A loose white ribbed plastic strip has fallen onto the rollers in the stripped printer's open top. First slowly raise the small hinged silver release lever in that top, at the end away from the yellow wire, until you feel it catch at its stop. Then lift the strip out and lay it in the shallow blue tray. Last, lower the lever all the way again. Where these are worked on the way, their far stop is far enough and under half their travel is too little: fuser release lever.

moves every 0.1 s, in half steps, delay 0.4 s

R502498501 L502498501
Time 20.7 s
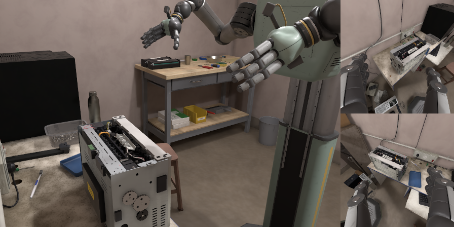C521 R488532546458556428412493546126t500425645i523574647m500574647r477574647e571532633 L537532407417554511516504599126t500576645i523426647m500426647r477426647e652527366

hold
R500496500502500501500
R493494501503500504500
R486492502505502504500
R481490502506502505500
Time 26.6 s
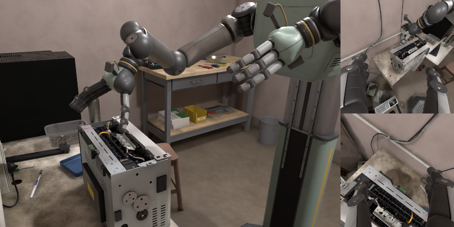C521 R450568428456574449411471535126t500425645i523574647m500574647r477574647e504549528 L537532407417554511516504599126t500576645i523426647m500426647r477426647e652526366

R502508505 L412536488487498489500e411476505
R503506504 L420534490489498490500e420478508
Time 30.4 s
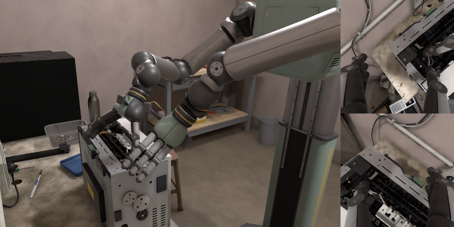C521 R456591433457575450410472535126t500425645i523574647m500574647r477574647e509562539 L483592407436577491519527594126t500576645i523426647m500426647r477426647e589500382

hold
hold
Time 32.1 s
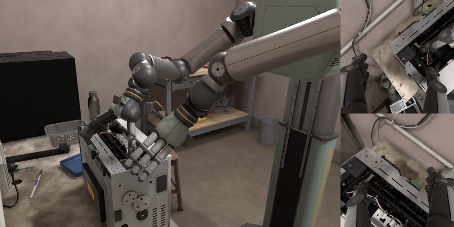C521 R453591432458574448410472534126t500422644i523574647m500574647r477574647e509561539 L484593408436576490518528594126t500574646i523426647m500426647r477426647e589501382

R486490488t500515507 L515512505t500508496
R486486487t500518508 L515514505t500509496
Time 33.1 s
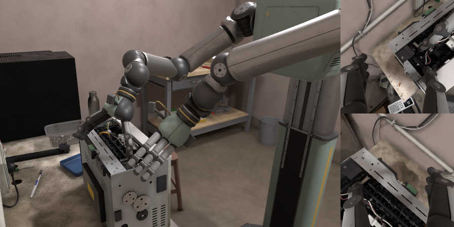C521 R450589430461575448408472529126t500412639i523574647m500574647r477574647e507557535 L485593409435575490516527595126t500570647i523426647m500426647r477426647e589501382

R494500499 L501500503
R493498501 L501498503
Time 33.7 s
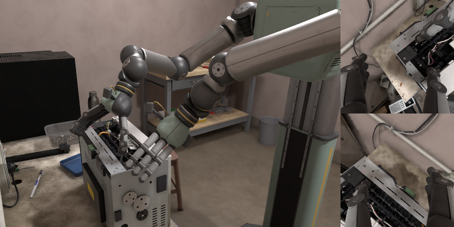C521 R449585428461575447409474532126t500427646i523574647m500574647r477574647e506556533 L484593407436576489517527595126t500578644i523426647m500426647r477426647e589501382

R492498503t500508503i500499500m500499500r500499500 L504500506t500504498
R496488505t500501500i500498500m500498500r500498500 L505492504t500503499
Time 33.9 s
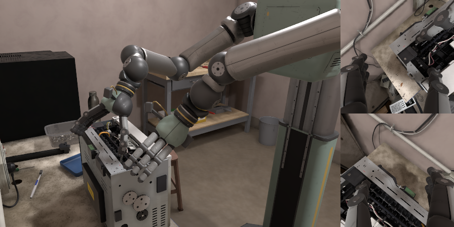C521 R449585428460575447409474532126t500427646i523574647m500574647r477574647e506556533 L483592407436576489517528595126t500580643i523426647m500426647r477426647e589501382

R499480506t500508503i500495502m500495502r500495502 L503482504t500502499
R507478517500512500500t500523506i500488504m500488504r500488504 L505466503t500501500
R519488529502520496500t500537505i500481505m500481505r500481505 L513456506t500499501
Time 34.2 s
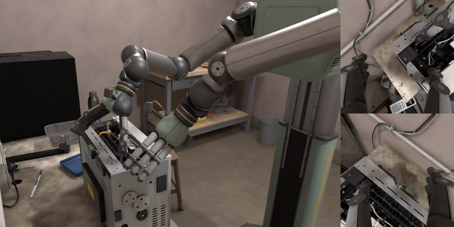C521 R449585428460575447409474532126t500427646i523574647m500574647r477574647e506556533 L483592407436576490518528594126t500580643i523426647m500426647r477426647e589501382

R528490538504526493500t500493496i500503498m500503498r500503498 L531456513t500496502
R532494544503530490500t500486495i500508497m500508497r500508497e530530475 L548466521t500495502
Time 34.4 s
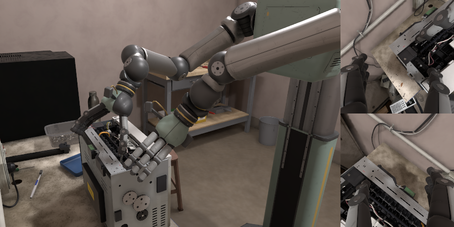C521 R449585428459575448409473533126t500426646i523573647m500573647r477573647e506556533 L483592407436576490518528594126t500580643i523426647m500426647r477426647e589500382

R527496540502528492500t500493497i500504498m500504498r500504498e539534466 L548484526t500495502
R521500530504522493500t500489496i500504498m500504498r500504498e536530462 L540500524
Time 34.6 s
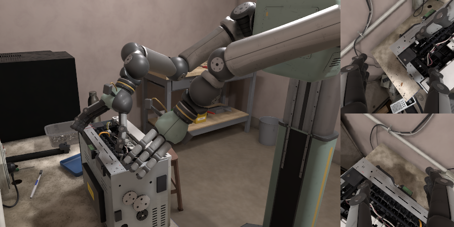C521 R449583430457575449411474536118t500434648i523569648m500569648r477569648e506557533 L483589407436576490519528594126t500581642i523426647m500426647r477426647e590498382

R514494520500518496500e559540442 L533506523
R516500526501520494500e599558421 L528510520
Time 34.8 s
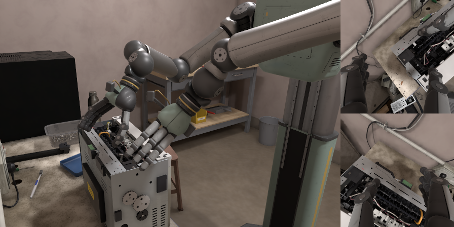C521 R451582434455576454414475544091t500451652i523559651m500559651r477559651e508558532 L486584409436576490519528594126t500580643i523426647m500426647r477426647e592495381

R524510541504526491500t500495498e607552428 L523514516
R530514548505530489500e583536458 L517514511
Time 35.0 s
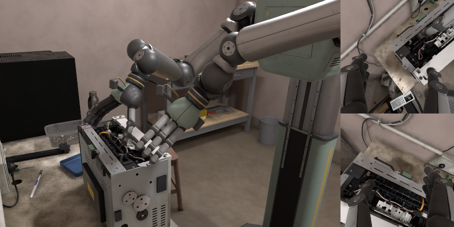C521 R454582438453578459418478553115t500435648i523568648m500568648r477568648e512563529 L491582411436576490519528594126t500577644i523426647m500426647r477426647e594494379

R526510542504528491500e547524490 L510508507
R518508531504522493500e523516507
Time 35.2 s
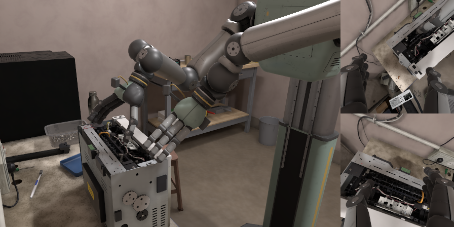C521 R456581441452579462421480559116t500434647i523568647m500568647r477568647e518567523 L495583413436576490519528594126t500576645i523426647m500426647r477426647e596494378

R510504520502514496500e508510511
R505502513501506498500e500506509
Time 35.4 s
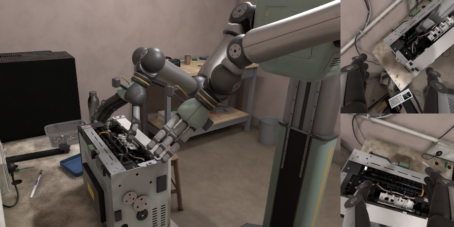C521 R458583445452581467426482565121t500430646i523569647m500569647r477569647e531573514 L497584415436576490519528594126t500576645i523426647m500426647r477426647e596494378

hold
R504500502500502500500
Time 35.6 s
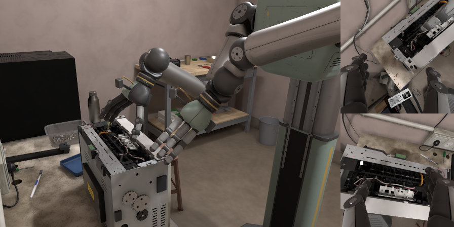C521 R461585450452583474433484573122t500430645i523569647m500569647r477569647e538576512 L499586415436576491519528594126t500576645i523426647m500426647r477426647e596495378

hold
hold
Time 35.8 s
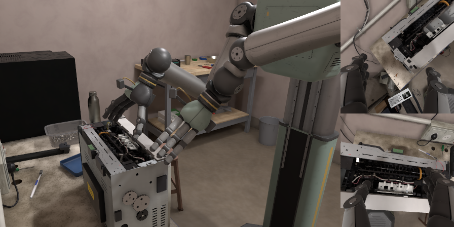C521 R462585452452585477437485576122t500429645i523570647m500570647r477570647e540578513 L498586416436576490519528594126t500576645i523426647m500426647r477426647e596495378

R501498503
hold
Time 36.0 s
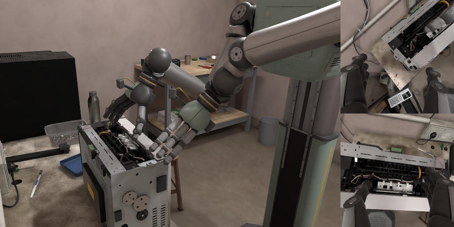C521 R462585453452585478438485577122t500429645i523570647m500570647r477570647e540578513 L498586416436576491519528594126t500576645i523426647m500426647r477426647e596495378

hold
R503508504
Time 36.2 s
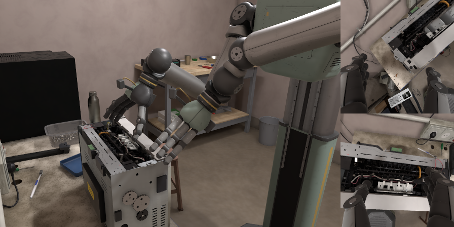C521 R462586452452585478438485577122t500429645i523570647m500570647r477570647e540578513 L498586416436576491519528594126t500576645i523426647m500426647r477426647e596495378

R502520505
R502526505501500498500
R499524506e485506531
R501524503
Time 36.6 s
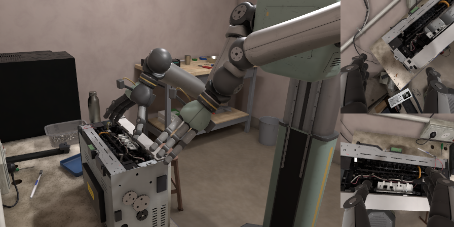C521 R462586453452585478438485577122t500429645i523570647m500570647r477570647e540578513 L498586416436576490519528594126t500576645i523426647m500426647r477426647e596495378

R503526504
R503524504
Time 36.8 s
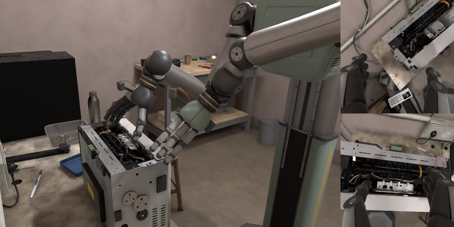C521 R462588453452585478438485577122t500429645i523570647m500570647r477570647e539579516 L498586415436576491519528594126t500576645i523426647m500426647r477426647e596495378

R501520503
R502514501
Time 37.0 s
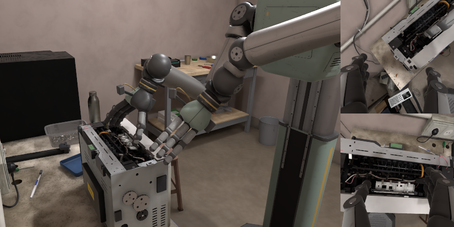C521 R462591453452585478438485577122t500429645i523570647m500570647r477570647e538580518 L498586416436576490519528594126t500576645i523426647m500426647r477426647e596495378

R502510501
hold
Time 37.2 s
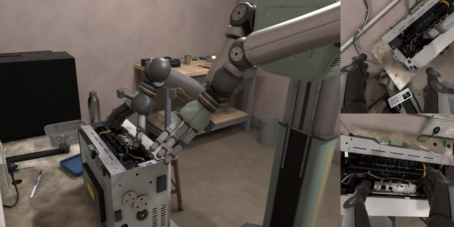C521 R462594453452585479438485577122t500429645i523570647m500570647r477570647e537581522 L498586416436576490519528594126t500576645i523426647m500426647r477426647e596495378

hold
Rt500499500
